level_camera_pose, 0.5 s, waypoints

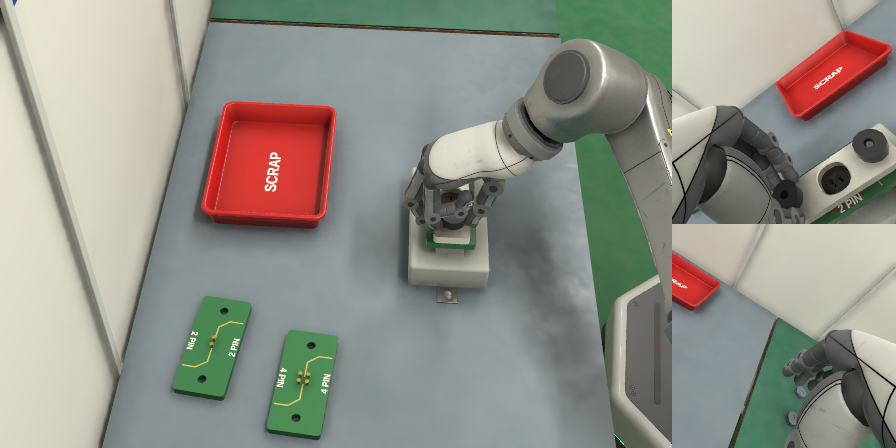R 285 659 1119, 0 100 0, -98 0 21, 104, tips 9 -10 133, 25 112 135, 7 113 135, -11 113 131. L 132 794 708, 0 100 0, 100 0 -7, 22, tips 15 -31 134, 26 -68 135, 7 -69 135, -11 -44 71. Camera 883, 0 75 66, 100 0 0
R571665530500600500402500521104t500500500i500500500m500500500r500500500 L533698427500600500600500493022t500500500i500500500m500500500r500500500

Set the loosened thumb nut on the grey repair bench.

L533697427501600500600499493007t501486496i499505498m500507497r500500494
